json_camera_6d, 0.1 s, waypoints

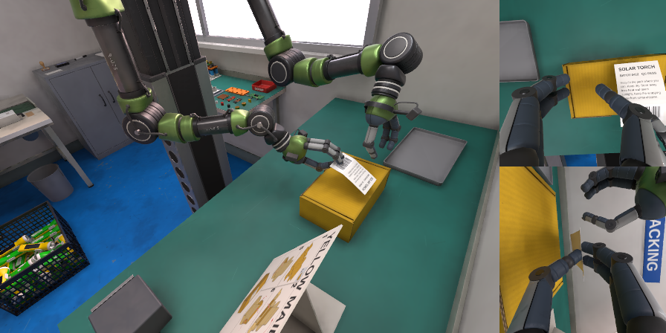R 239 -18 658, 93 27 -27, 1 -73 -69, 0, tips 0 -8 145, 12 5 147, -12 5 146. L 359 -49 662, 26 81 53, -79 49 -36, 38, tips 0 28 145, 12 -27 147, -12 -27 147. Base. Camera 602, -12 -77 -63
{"right": {"position": [0.239, -0.018, 0.658], "rotation": [0.378, -0.632, 0.676, 0.011, -0.727, -0.686], "gripper": 0.000, "thumb": [0.000, -0.008, 0.145], "index": [0.012, 0.005, 0.147], "middle": [-0.012, 0.005, 0.146]}, "left": {"position": [0.359, -0.049, 0.662], "rotation": [0.551, 0.328, -0.767, -0.793, 0.490, -0.361], "gripper": 0.038, "thumb": [0.000, 0.028, 0.145], "index": [0.012, -0.027, 0.147], "middle": [-0.012, -0.027, 0.147]}, "base": [0.000, 0.000, 0.000]}

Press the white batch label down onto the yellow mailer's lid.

{"right": {"position": [0.239, -0.014, 0.661], "rotation": [0.378, -0.639, 0.670, 0.034, -0.714, -0.700], "gripper": 0.000, "thumb": [0.000, -0.010, 0.145], "index": [0.012, 0.007, 0.146], "middle": [-0.012, 0.007, 0.146]}, "left": {"position": [0.354, -0.044, 0.660], "rotation": [0.551, 0.329, -0.767, -0.793, 0.491, -0.360], "gripper": 0.037, "thumb": [0.000, 0.028, 0.145], "index": [0.012, -0.027, 0.147], "middle": [-0.012, -0.027, 0.147]}, "base": [0.000, 0.000, 0.000]}
